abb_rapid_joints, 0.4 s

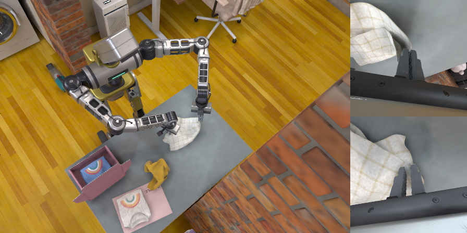R joints 81 -12 -98 61 86 -80 -42, 431 125 18, 0 0 -100, -90 -43 0, 10. L joints 97 66 -101 105 84 -67 -5, 490 302 112, 31 -10 -94, 69 71 15, 3. Torso joints 430. Base. Camera 874 -293 1546, -30 30 -90, 57 82 8
T_ROB_R: MoveAbsJ [81.2,-11.6,-98.2,61.4,85.5,-80.2,-41.6], vmax, fine, tool0;
T_ROB_R: g_MoveTo 10.3;
T_ROB_L: MoveAbsJ [96.5,66.0,-101.0,104.9,83.9,-66.7,-4.9], vmax, fine, tool0;
T_ROB_L: g_MoveTo 3.0;
Set_torso [430.4];
Set_base [0.0,0.0,0.0];

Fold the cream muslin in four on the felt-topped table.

T_ROB_R: MoveAbsJ [81.1,-12.0,-98.1,60.3,85.6,-80.2,-42.4], vmax, fine, tool0;
T_ROB_R: g_MoveTo 4.6;
T_ROB_L: g_MoveTo 5.5;
